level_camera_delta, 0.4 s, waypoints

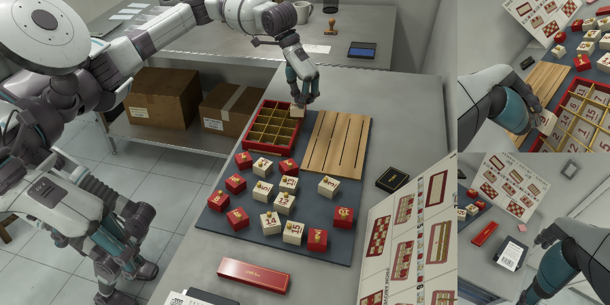R -259 481 346, -1 100 0, 93 1 -36, 119, tips 21 -14 152, 30 130 154, 6 130 155. L 166 646 988, 0 100 -1, -63 0 78, 0, tips 22 -47 153, 33 -67 155, 9 -67 154. Base. Camera 765, -6 65 76, 100 9 0

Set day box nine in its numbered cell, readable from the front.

R500500500500500500500t500500500 L504516559500511501500t501493498i499504499m500502499 B500500500
